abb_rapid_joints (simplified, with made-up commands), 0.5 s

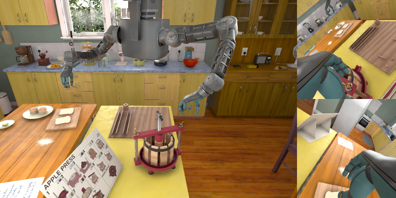R joints -33 48 28 128 61 -64 -8, 391 -398 1202, 1 1 -100, 94 34 1, 36, tips 15 22 124, 24 72 126, 6 72 125, -10 40 66. L joints 18 107 -59 108 146 -48 -109, 307 471 1175, 1 0 -100, -20 98 0, 60, tips 15 -9 125, 24 -84 125, 6 -84 125, -10 -40 66. Torso joints 735. Base. Camera 1208 697 1692, -79 -43 -44, -48 88 0
T_ROB_R: MoveAbsJ [-33.1,48.3,28.4,128.1,61.2,-64.2,-8.0], v10, fine, tool0;
T_ROB_R: g_MoveTo 35.5;
T_ROB_R: Set_thumb [14.6,21.8,124.2];
T_ROB_R: Set_index [23.5,72.3,125.6];
T_ROB_R: Set_middle [6.0,72.2,125.0];
T_ROB_R: Set_ring [-9.9,40.5,65.7];
T_ROB_L: MoveAbsJ [18.4,107.3,-58.6,108.3,146.2,-48.4,-108.5], v10, fine, tool0;
T_ROB_L: g_MoveTo 60.3;
T_ROB_L: Set_thumb [14.6,-9.0,124.6];
T_ROB_L: Set_index [23.6,-84.2,125.1];
T_ROB_L: Set_middle [6.3,-84.4,125.4];
T_ROB_L: Set_ring [-9.8,-40.4,65.8];
Set_torso [735.5];
Set_base [0.0,0.0,0.0];

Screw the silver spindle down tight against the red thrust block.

T_ROB_R: MoveAbsJ [-33.1,48.2,27.9,127.8,60.8,-63.8,-8.1], v10, fine, tool0;
T_ROB_R: g_MoveTo 35.9;
T_ROB_R: Set_thumb [14.6,21.5,124.4];
T_ROB_R: Set_index [23.5,72.6,125.8];
T_ROB_R: Set_middle [6.0,72.4,125.1];
T_ROB_R: Set_ring [-9.9,40.5,65.8];
T_ROB_L: MoveAbsJ [28.4,105.8,-84.0,98.5,158.3,-45.8,-127.7], v300, fine, tool0;
T_ROB_L: g_MoveTo 60.2;
T_ROB_L: Set_thumb [14.7,-8.9,124.6];
T_ROB_L: Set_index [23.6,-84.7,125.1];
T_ROB_L: Set_middle [6.3,-84.7,125.4];
T_ROB_L: Set_ring [-9.8,-40.2,66.6];
Set_torso [738.6];
